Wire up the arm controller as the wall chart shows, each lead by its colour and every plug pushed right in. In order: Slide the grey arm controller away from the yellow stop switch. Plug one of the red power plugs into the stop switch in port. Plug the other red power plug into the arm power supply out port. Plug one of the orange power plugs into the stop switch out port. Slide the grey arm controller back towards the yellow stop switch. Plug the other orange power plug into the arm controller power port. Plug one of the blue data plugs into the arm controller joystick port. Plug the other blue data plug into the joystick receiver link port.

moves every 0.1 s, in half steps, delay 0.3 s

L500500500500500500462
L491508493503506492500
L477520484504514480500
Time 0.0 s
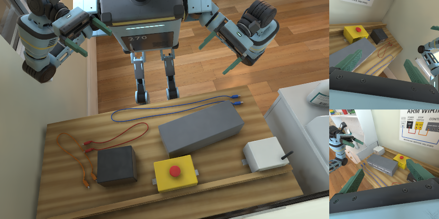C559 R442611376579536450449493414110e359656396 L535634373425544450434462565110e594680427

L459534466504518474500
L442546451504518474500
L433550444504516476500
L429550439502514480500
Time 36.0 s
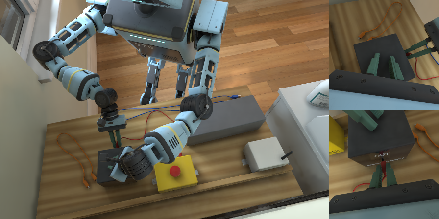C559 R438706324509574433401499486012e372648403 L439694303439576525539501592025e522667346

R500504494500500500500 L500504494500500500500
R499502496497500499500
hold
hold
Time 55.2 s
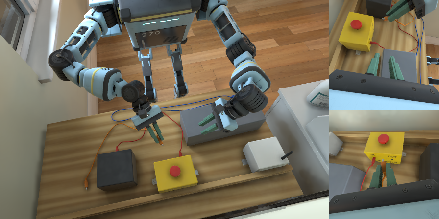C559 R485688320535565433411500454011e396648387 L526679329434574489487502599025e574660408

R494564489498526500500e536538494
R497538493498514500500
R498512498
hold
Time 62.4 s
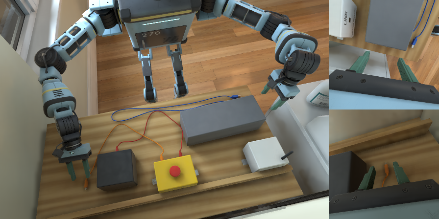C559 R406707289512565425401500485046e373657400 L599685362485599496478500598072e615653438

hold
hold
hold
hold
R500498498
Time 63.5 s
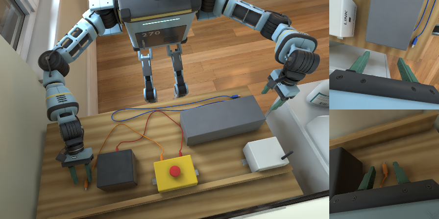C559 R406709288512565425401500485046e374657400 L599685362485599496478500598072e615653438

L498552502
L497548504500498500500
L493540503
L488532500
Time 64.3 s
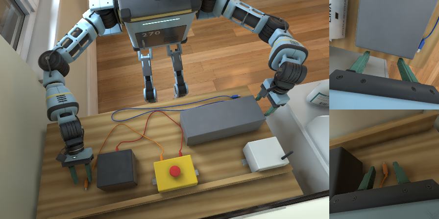C559 R406710288512565425401500485046e374657400 L596700362485599496477500597072e615660440

L450498485
L446498484500502502500
L440498483
L432498484500504502500
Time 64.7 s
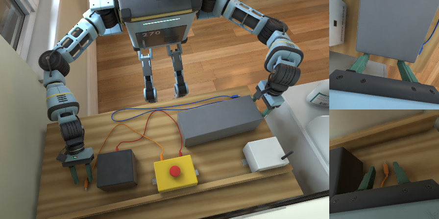C559 R406709288512565425401500485046e374657400 L590700361486599497477500597072e613660437

L426498483
L426498481500504502500
L436498484
L448498487499504504500
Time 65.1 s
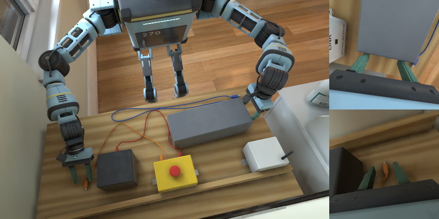C559 R406709288512565425401500485046e374657400 L578700358487599497478500598072e608661431

L453498490
L455498490
L467498492
hold
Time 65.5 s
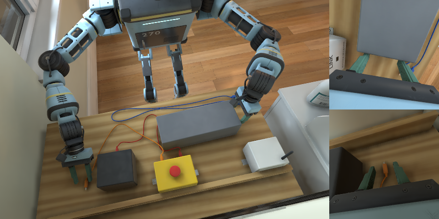C559 R406709288512565425401500485046e374657400 L568700355486599497479500598072e604661427

hold
hold
R498504500502502500481
R498508498
R501510496504502501500
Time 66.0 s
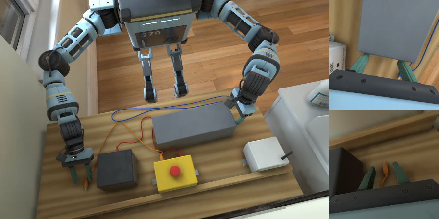C559 R406709288512565425401500485046e374657400 L564700354486599497480500598072e602661425

R501510496
R501510496504502501500
R499512496504502501500
R500510498
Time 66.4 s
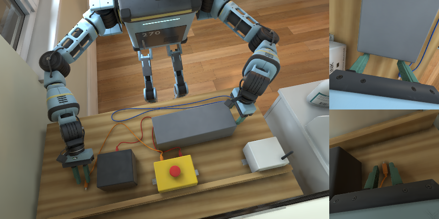C559 R407711288510567426401500486027e376657399 L564700354486599497480500598072e602661425

R498510500502500500500
R500510500
R500510500
R498510500
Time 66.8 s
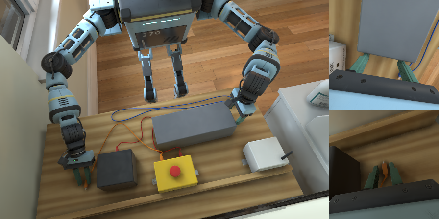C559 R406713287509568427401500487027e377658398 L564700354486599497480500598072e602661425

R498510500
R498508500
R498508500
R498510498
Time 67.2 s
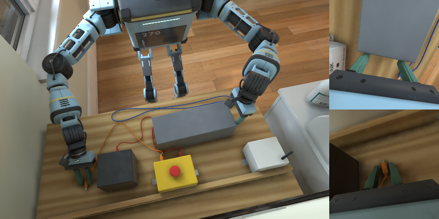C559 R407715287509569428401500487027e378659397 L564700354486599497480500598072e602661425

R498514500
R498502498 L498500498500500500500
hold
hold
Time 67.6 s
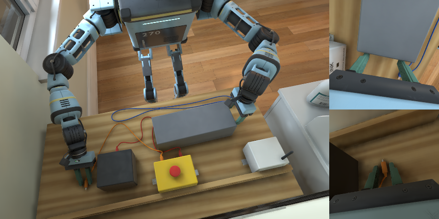C559 R407716287509568427401500487027e378659397 L564700354486599497480500598072e602661425

L498500500
R500502500
hold
R500502500500500500473
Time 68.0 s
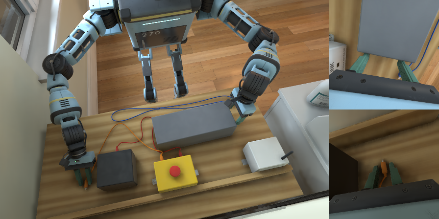C559 R406716287509569428401500487027e378659397 L564700354487599497480500598072e602661425

hold
hold
hold
hold
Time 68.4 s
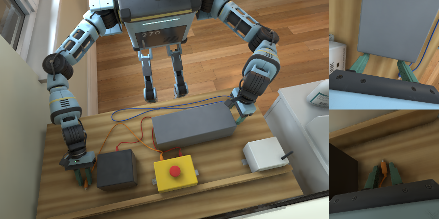C559 R406716287509569428401500487015e378659397 L564700354486599497480500598072e602661425

hold
R501466516500500498500 L502474500500496502500
R504430535501500496500 L504448501499492506500
R512408547501498496500 L506434503499488508500
R521408553501498494500 L506432501499486508460
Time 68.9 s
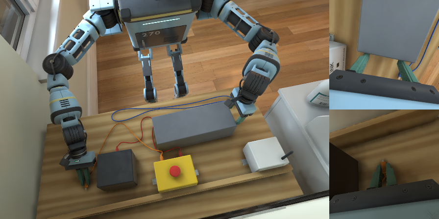C559 R407715288509569428401500487012e376658399 L564700354486599497479500598072e602661425

R529412554501498494500 L504430501498486510460
R539416556501498494500e471466525 L500426500496484511460
R548420559501498494500e478468520 L496426499496482511468
R556430561501498494500e485474516 L492430499496482511500e508462503
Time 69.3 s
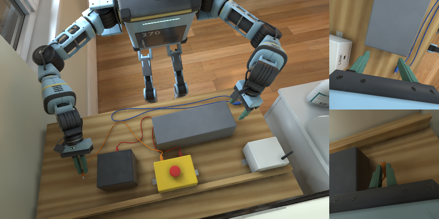C559 R409696298512568428401504487012e366650406 L565685354481598494470500595064e604655425

R564438560501498494500 L485438495494482513500e509464506
R573444560501498496500 L476448496494480513500
R579454559501498496500 L467464494493482515500
R583462557501498494500 L459478493491484517500
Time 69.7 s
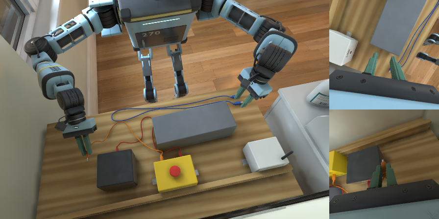C559 R419681310516568428401508486012e362646409 L564671354474596489459500591032e605650425

R586468556 L455504492489486518500
R588474554501500496500e527486472 L457528492489490518500
R594480555501498496500e534484467 L469552492489496518500
R594486553501498496500e543486463 L479562494489498516500
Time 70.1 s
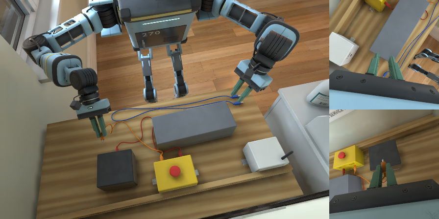C559 R435671323519568429402511484012e364643408 L557662353466592479447500585025e605648426

R596492552501498496500e554486459 L486568498492500513500
R597494550501500496500 L492564499494502509500
R597500550501500496500 L494558499495502507500
R597502548501498496500 L498544500495502505500
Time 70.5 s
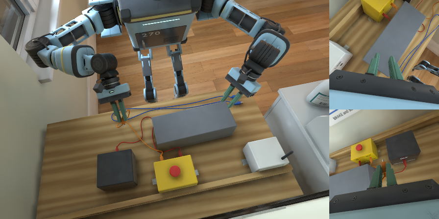C559 R458666337522567429402515483012e375639398 L549674351455584469443499582025e608660431

R595502547499498496500e582490462 L500522500
R595506547501498496500
R594510545501498496500 L500500500
R596512545501498496500
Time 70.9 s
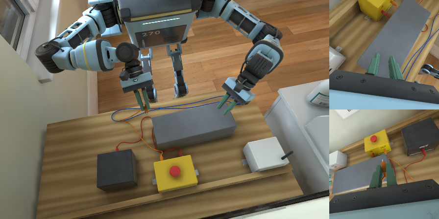C559 R477666346524567429403517483012e387638391 L548684351450580467444500583025e609665434

R595518547501498496500e595502480
R596520545499498496500e598502487
R594526545499498494500e597510493
R592534545501498494500
